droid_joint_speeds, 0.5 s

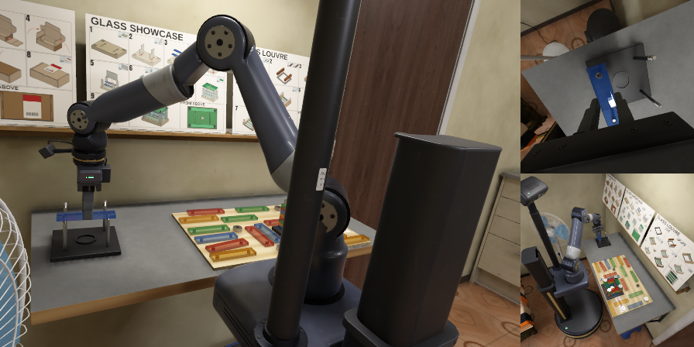R joints -48 43 74 -3 60 144, 422 384 113, 7 1 -100, 99 -8 7, 29. Torso joints 527. Base. Camera -428 488 463, 80 -54 -26, -52 -84 14

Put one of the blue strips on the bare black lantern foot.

[0.00, 0.21, 0.07, -0.01, -0.28, 0.02, 0.83, 0.000, 0.000, 0.000, 0.000]
